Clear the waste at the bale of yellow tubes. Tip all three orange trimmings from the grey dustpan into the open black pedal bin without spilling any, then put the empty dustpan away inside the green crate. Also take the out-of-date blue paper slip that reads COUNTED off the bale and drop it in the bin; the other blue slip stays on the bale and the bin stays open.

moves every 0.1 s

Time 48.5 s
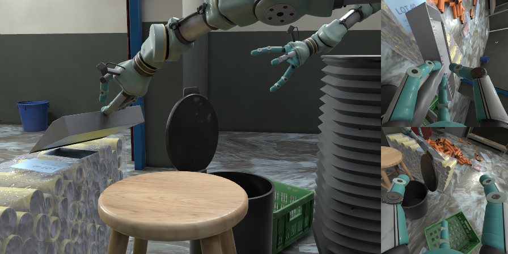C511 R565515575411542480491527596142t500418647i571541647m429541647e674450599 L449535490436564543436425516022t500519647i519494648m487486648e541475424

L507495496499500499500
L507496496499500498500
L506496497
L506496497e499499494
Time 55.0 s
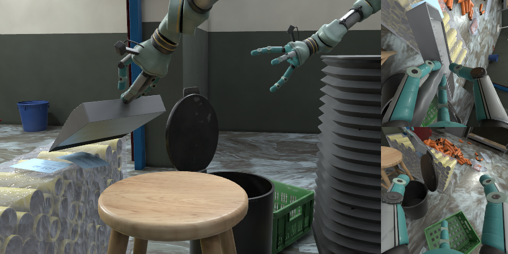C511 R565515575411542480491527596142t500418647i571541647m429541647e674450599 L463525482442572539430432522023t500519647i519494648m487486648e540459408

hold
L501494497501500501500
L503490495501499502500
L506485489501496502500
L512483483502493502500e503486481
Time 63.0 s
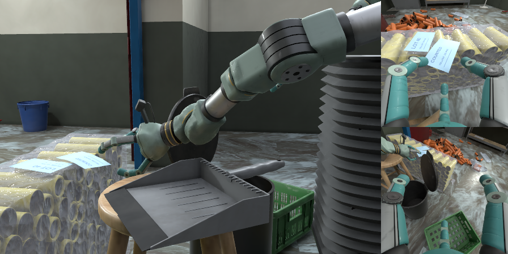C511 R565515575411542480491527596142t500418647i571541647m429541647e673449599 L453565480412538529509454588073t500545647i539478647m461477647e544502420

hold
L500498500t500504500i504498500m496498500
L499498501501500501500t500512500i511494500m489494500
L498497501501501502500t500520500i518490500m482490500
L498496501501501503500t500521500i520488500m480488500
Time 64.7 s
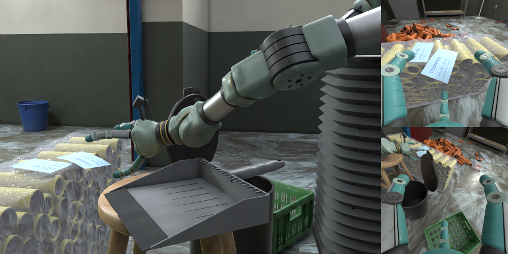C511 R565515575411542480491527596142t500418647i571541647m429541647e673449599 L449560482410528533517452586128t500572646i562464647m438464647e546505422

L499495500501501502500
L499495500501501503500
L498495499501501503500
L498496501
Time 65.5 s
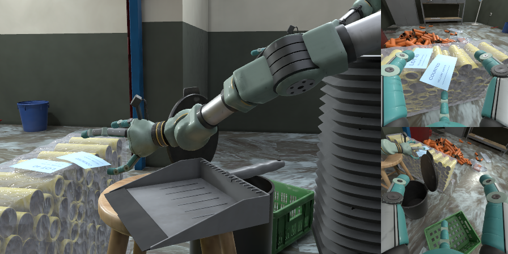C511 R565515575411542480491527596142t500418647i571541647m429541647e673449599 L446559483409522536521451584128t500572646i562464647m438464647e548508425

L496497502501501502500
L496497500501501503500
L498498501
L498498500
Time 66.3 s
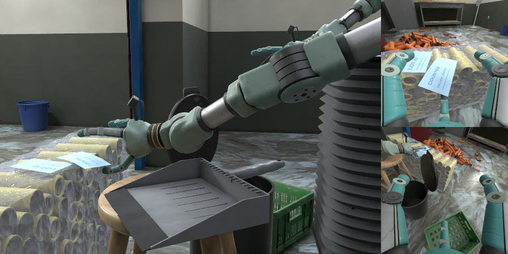C511 R565515575411542480491527596142t500418647i571541647m429541647e673449599 L444558484409518537524451584128t500572646i562464647m438464647e552512433

hold
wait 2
L503497499
hold
hold
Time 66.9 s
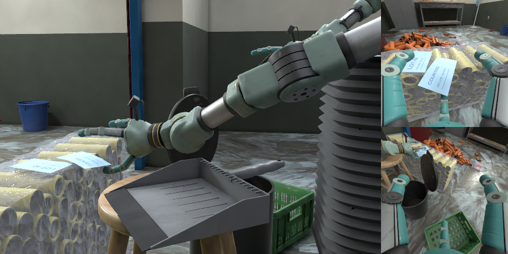C511 R565515575411542480491527596142t500418647i571541647m429541647e673449599 L444558484409518537524451584128t500572646i562464647m438464647e551512432

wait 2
Lt500492500i493504500m507504500
L501497499500500499500t500488500i490506500m510506500
Li490506500m510506500
Lt500493500i490506500m510506500
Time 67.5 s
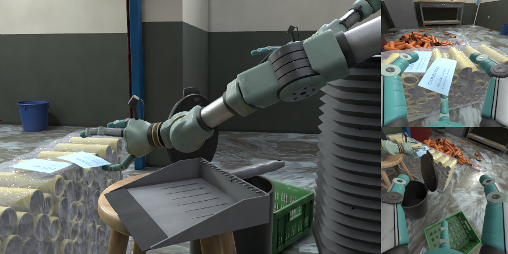C511 R565515575411542480491527596142t500418647i571541647m429541647e673449599 L444558484409519537524451584108t500561646i554469647m447469647e551511431

L501498500500500499500t500496500i490506500m510506500
Lt500496500i490506500m510506500
L501498500499500498500t500494500i490506500m510506500
L501498499t500492500i490506500m510506500
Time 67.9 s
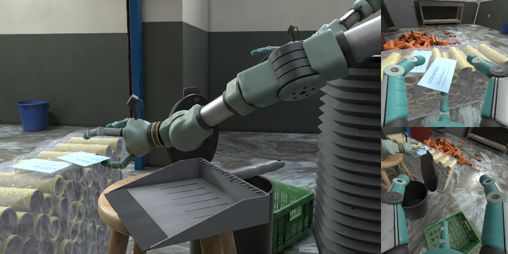C511 R565515575411542480491527596142t500418647i571541647m429541647e673449599 L444558484409520537523451584087t500556646i543475647m458475647e551511432

Lt500491500i490506500m510506500
L501498499500500499500t500492500i490506500m510506500
Lt500488500i489506500m511506500
L501499499499500498500t500488500i495502500m505503500
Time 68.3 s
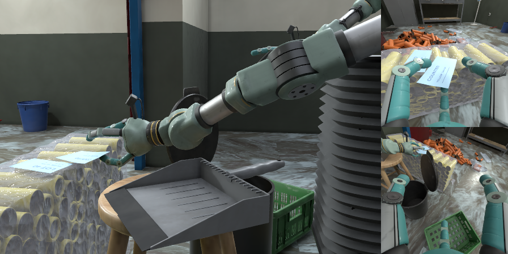C511 R565515575411542480491527596142t500418647i571541647m429541647e673449599 L444558484410522537522451584062t500545646i531482647m469482647e550510432

Lt500488500i495503500m505503500
Lt500495500i499501500m502501500
L502498499500500499500t500494498i488507496m512507496
L502499499t500497500i499501500m501501500
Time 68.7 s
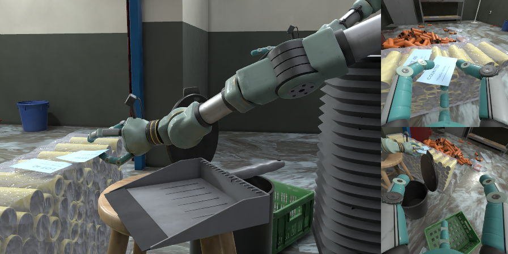C511 R565515575411542480491527596142t500418647i571541647m429541647e673449599 L444558484410524536522452585046t500534646i526485646m475485646e550510432

L501499499500500498500t500494499i493504498m507504498
Lt500486496i485508494m515509493
L501498499499500499500t500500501i500500501m501500500
L502498499499500499500t500502501i507496502m492496502
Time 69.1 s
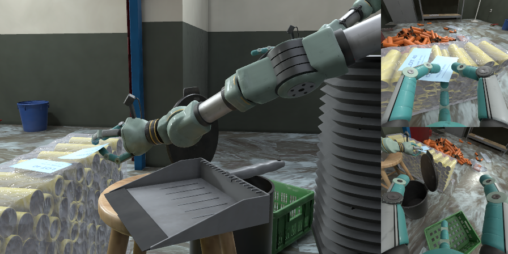C511 R565515575411542480491527596142t500418647i571541647m429541647e673449599 L443559484410526536521452585021t500524644i514492643m487492642e550510432

Lt500506503
L502499499500500498500t500502501
L502499499m497498501
L502499499500500498500
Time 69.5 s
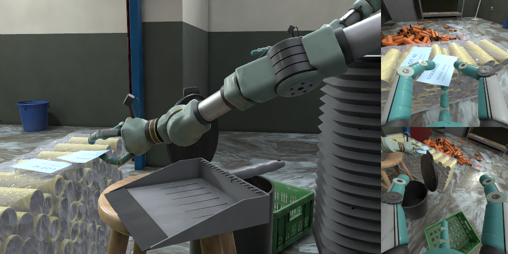C511 R565515575411542480491527596142t500418647i571541647m429541647e673449599 L444559484411527536520452585043t500530647i525485646m474486646e550509432

L502499499
L501499498499500499500
L502500499499500499500
L502500499499500498500
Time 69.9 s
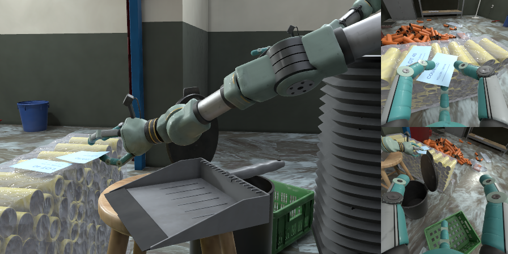C511 R565515575411542480491527596142t500418647i571541647m429541647e673449599 L444560484411529536519452586044t500530647i526485646m474485647e550509432

hold
L502498499
hold
L502498499
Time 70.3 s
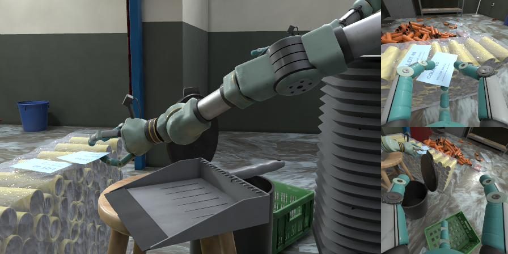C511 R565515575411542480491527596142t500418647i571541647m429541647e673449599 L444560484412531536518452586044t500530647i526485646m474485647e550508432

hold
L502498499500500499500
hold
hold
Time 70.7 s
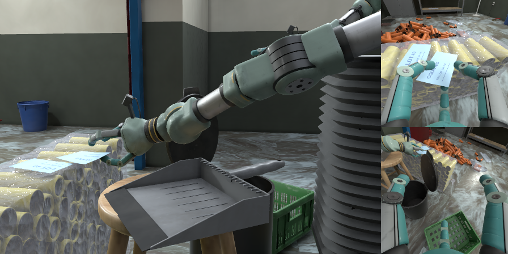C511 R565515575411542480491527596142t500418647i571541647m429541647e673449599 L444560484412531536518452586044t500530647i526485646m474485647e549508432

hold
L501499499t500496500i497502500m504502500
L502500499500500499500t500495500
L502500499499500499500t500495500i497502500m504502500
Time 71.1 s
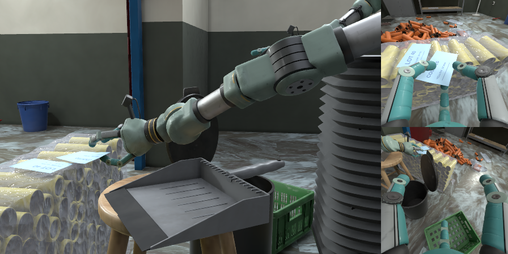C511 R565515575411542480491527596142t500418647i571541647m429541647e673449599 L444561484412532536518452586037t500526647i524486646m477487647e550508433

L502499498499500499500t500495500i497502500m504503500
L502499498499500499500t500495500i497502500m504503500
L503500499t500495500i497502500m504503500
L503500499500500498500t500495500i496502500m505502500
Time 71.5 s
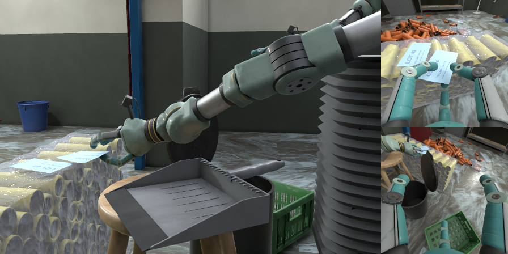C511 R565515575411542480491527596142t500418647i571541647m429541647e673449599 L444561484413533535517453587027t500520647i520488646m481490647e550508432

L503501499500500498500t500495500m505502500
L502500499499500498500t500495500i496502500m505502500
L503500499t500495500i496502500m505503500
L503500499499500499500t500495500m505503500
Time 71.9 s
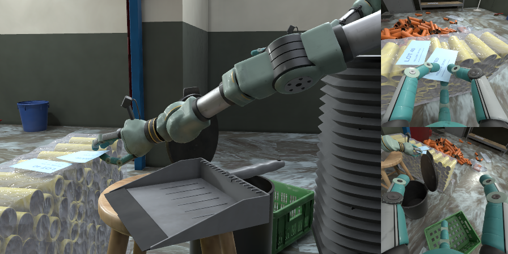C511 R565515575411542480491527596142t500418647i571541647m429541647e673449599 L445562484413536535516454587016t500514647i516491646m487492647e549507433

L503500498500500498500t500495500i496502500m505503500
L502500498500500498500t500495500i496502500m505503500
L502499498t500495500m505503500
L503499498499500499500t500495500i496502500m505503500
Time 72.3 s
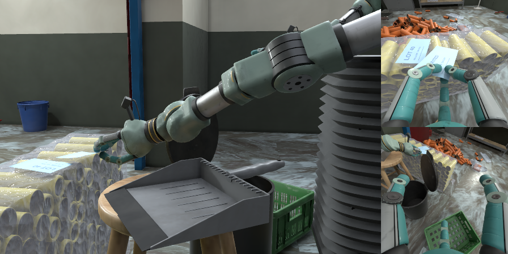C511 R565515575411542480491527596142t500418647i571541647m429541647e673449599 L445563484414537535515453587005t500508647i512493646m492495647e549507432

Lt500495500i496502500m505503499
L502499498499500499500t500494499i496502500m506504499
Lt500493499i496503500m506504499
Lt500493499i496503500m502503498
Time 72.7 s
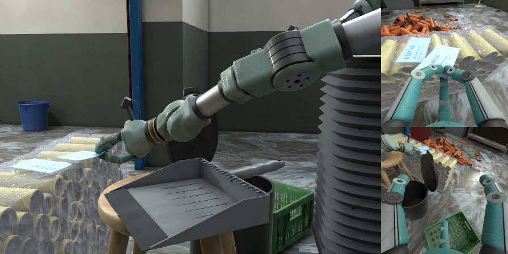C511 R565515575411542480491527596142t500418647i571541647m429541647e673449599 L445564483415539535515454588001t500507649i509495647m493495649e549506432

Lt500497498i495503500
Li495503500
Li494503499
Li494503499
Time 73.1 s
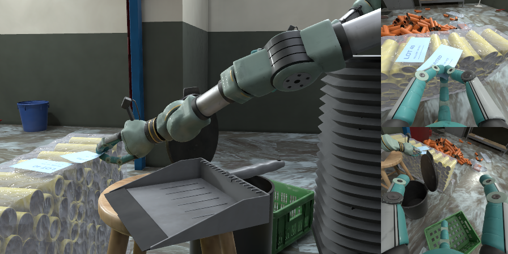C511 R565515575411542480491527596142t500418647i571541647m429541647e673449599 L445564483415539535515454588000t500507648i506497648m491494648e549506432

Lt500493497i493503496m508506496
Lt500487493i486508490m516510490
Lt500481489i479512483m523514483
Lt500481489i478513483m524514483
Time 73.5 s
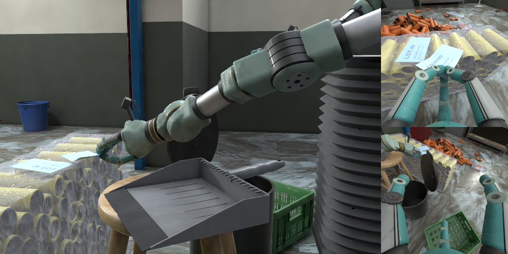C511 R565515575411542480491527596142t500418647i571541647m429541647e673449599 L445563483414539535515454588000t500506647i507498648m494495647e549506432

Lt500481489
Lm522514484
hold
L502496499
L501493499
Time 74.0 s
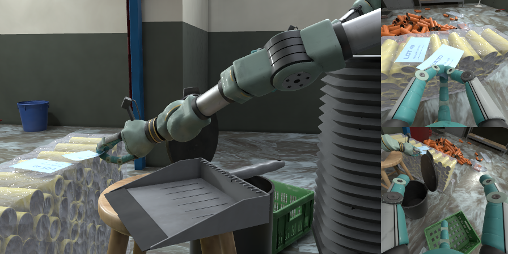C511 R565515575411542480491527596142t500418647i571541647m429541647e673449599 L445563484415539535515454588000t500506647i507498648m494494647e549506432

L501489499
L501483499e493488488
L501476499e490482483
L500468499
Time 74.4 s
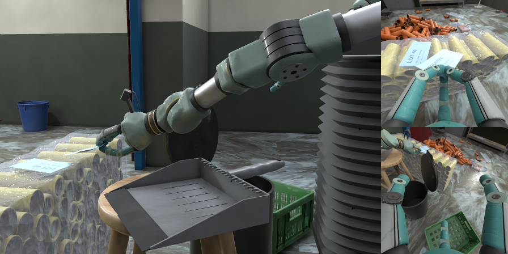C511 R565515575411542480491527596142t500418647i571541647m429541647e673449599 L445558483414539534515454588000t500506647i507498648m494494647e546501427

L500466499
L501467499
L501472500
L501479499
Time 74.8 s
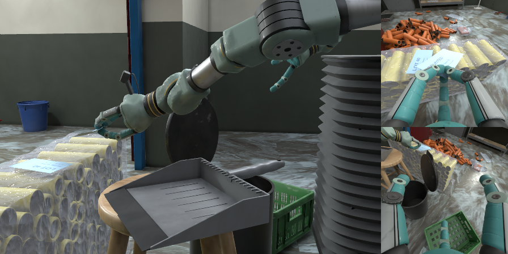C511 R565515575411542480491527596142t500418647i571541647m429541647e673449599 L445547484414539534515454588000t500506647i507498648m494494647e542491422

L501486500
L501492499
hold
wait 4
L500499499
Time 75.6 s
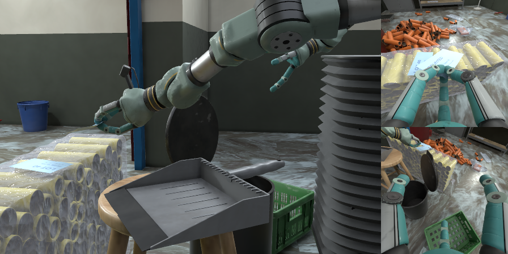C511 R565515575411542480491527596142t500418647i571541647m429541647e673449599 L445545484415539535515454588000t500506647i507498648m494494647e541488421

hold
hold
hold
L506498497
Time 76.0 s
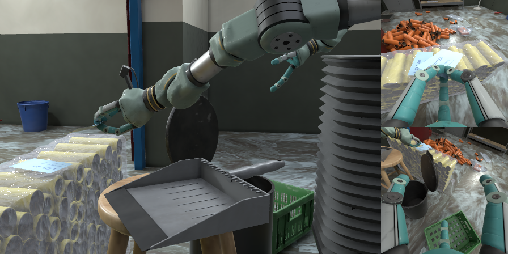C511 R565515575411542480491527596142t500418647i571541647m429541647e673449599 L445545484415539535515454588000t500506647i507498648m494494647e541488421

L512496494500500499500
L522493488499500497500
L532490484499501496500
L543489480498501494500
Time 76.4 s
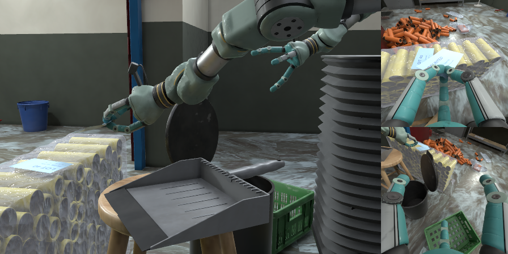C511 R565515575411542480491527596142t500418647i571541647m429541647e673449599 L453543480416542535514455588000t500506647i507498648m494494647e540483413

L550490479497502493500
L555492482496503492500
L557495486495504491500
L559498491495505489500e502481476
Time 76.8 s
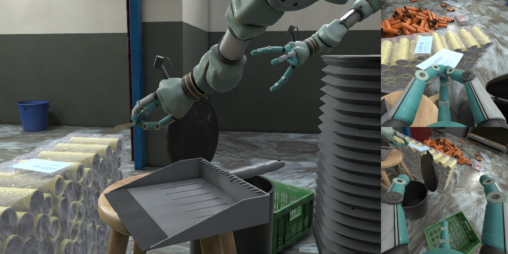C511 R565515575411542480491527596142t500418647i571541647m429541647e673449599 L472541474422551535513458590000t500506647i507498648m494494647e539472400

L559500494494506488500e503483479
L560502496494506488500
L559503498494507488500
L558504502494507489500
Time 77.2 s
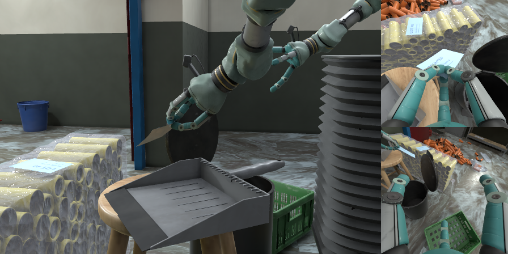C511 R565515575411542480491527596142t500418647i571541647m429541647e673449599 L494542473433564537514462592000t500506648i507498648m494495647e540466393

L555506507494507489500
L553511516494508489500
L549514523493508490500
L546516529493508490500
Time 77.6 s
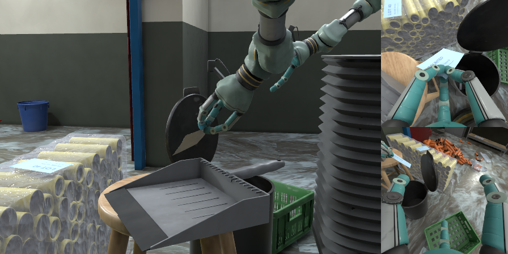C511 R565515575411542480491527596142t500418647i571541647m429541647e673449599 L512547479445575537518467593000t500506647i507498648m494494647e540461398

L544518533493508491500
L543519535493508491500
L542521535494508491500
L537523533494507492500
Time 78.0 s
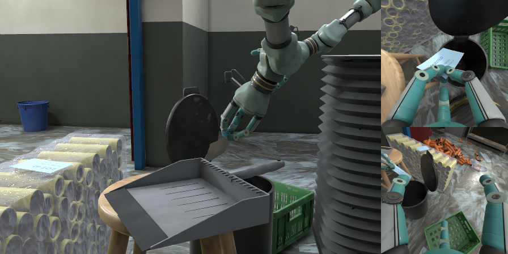C511 R565515575411542480491527596142t500418647i571541647m429541647e673449599 L527554491457583535524473593000t500505647i507498648m494494647e540461415

L532528531495506493500
L523533527496505495500i477512483
Re500502501 L517539524498504496500e504537528
L511541521499503498500e503550517
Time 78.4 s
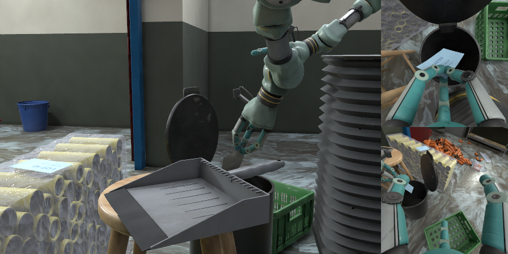C511 R565515575411542480491527596142t500418647i571541647m429541647e673449599 L536567501465587533528476593000t500505647i507498648m494494647e542468428

L508542518499502499500e504553512
L505541513499501499500e506548511
L503538509
L502533504
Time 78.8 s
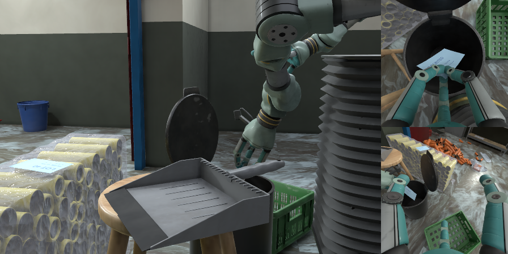C511 R565515575411542480491527596142t500418647i571541647m429541647e673449599 L537582506466588533529477593000t500505647i507498648m494494647e543485432

L501527501500501500500
L501519500
L500512500
hold
